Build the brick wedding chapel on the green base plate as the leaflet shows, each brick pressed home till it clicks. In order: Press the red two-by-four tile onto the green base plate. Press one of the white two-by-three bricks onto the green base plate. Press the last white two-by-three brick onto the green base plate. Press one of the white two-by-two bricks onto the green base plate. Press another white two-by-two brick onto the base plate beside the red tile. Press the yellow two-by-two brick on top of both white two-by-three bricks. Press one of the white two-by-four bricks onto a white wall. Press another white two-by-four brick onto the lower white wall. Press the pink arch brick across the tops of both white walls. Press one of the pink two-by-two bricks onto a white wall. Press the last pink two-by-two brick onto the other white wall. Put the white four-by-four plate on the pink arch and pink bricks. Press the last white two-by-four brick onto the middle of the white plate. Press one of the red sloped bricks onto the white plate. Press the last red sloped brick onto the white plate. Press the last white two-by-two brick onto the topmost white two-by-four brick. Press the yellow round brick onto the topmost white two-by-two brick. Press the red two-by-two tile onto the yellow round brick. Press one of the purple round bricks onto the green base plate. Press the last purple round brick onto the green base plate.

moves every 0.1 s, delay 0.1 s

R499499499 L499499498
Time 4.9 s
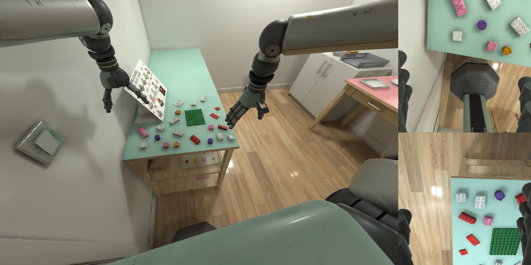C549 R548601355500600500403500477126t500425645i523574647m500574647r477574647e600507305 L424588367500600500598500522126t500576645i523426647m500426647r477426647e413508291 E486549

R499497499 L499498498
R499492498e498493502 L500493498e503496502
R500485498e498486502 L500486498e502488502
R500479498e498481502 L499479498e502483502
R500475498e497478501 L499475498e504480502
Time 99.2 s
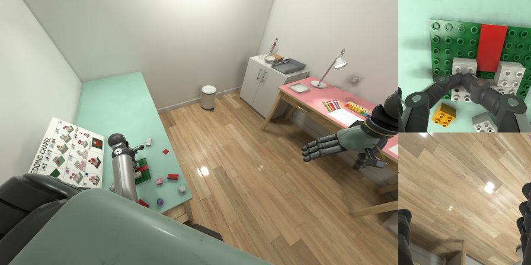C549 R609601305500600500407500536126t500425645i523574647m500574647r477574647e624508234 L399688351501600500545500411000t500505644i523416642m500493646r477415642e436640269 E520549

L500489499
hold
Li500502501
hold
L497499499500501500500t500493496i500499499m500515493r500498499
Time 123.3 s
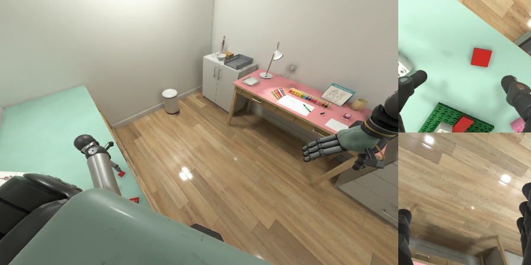C549 R609601305500600500407500536126t500425645i523574647m500574647r477574647e624508234 L369681342500600500592500460089t500554645i523397629m500447646r477401633e423637272 E520549

L476501505501518500500
L477502504501518500500
L477502504500518500500
L476503504500518501500
L477504504500518501500
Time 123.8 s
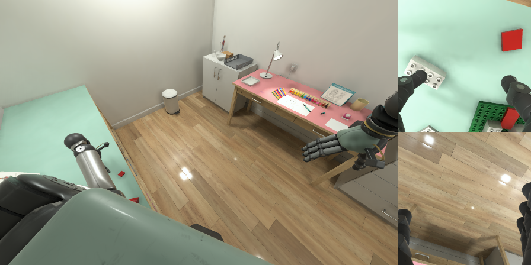C549 R609601305500600500407500536126t500425645i523574647m500574647r477574647e624508234 L356682346500600500572500431089t500554645i523397629m500447646r477401633e418634280 E520549

L477506503500518500500
L478507504501517500500
L478508504501518500500
L479508503500518500500
L483507503500515501500
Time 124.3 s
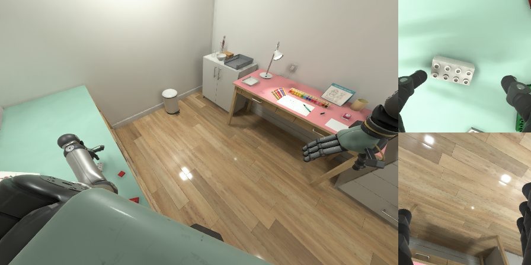C549 R609601305500600500407500536126t500425645i523574647m500574647r477574647e624508234 L343687348501600500545499411089t500554645i523397629m500447646r477401633e410628287 E520549

L487506502501511501500
L493503500501506500500
hold
L500498499
hold
hold
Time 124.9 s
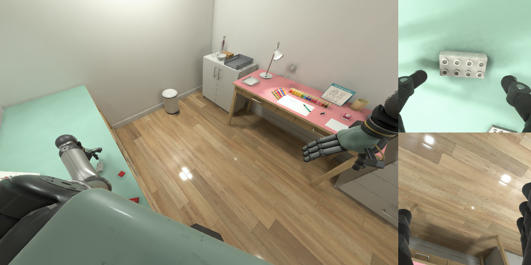C549 R609601305500600500407500536126t500425645i523574647m500574647r477574647e624508234 L339689350500600500532500405089t500554645i523397629m500447646r477401633e405625289 E520549

hold
hold
L501499498
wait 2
L500498499
hold
L501500500
L503503502
L503507503500500501500
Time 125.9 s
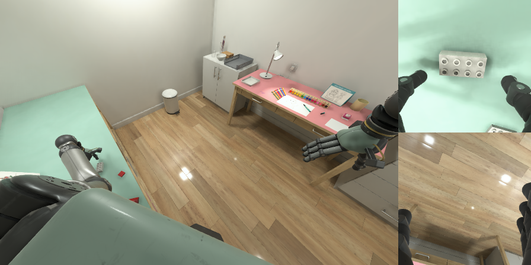C549 R609601305500600500407500536126t500425645i523574647m500574647r477574647e624508234 L339689350500600500532500405089t500554645i523397629m500447646r477401633e405625289 E520549

L502511501
L501511499
L501508499
L501505499
hold
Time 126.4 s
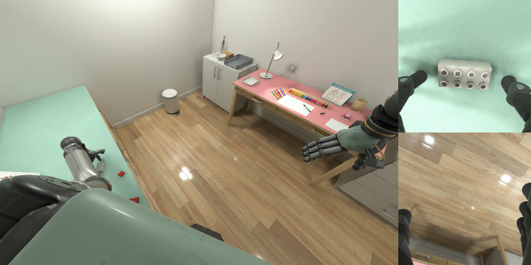C549 R609601305500600500407500536126t500425645i523574647m500574647r477574647e624508234 L340695351500600500532500405089t500554645i523397629m500447646r477401633e405625289 E520549

hold
hold
Lt500494500m500504500
L500499499500501499500t500491500m500508500
Lt500488500m500511500
Lm500512500
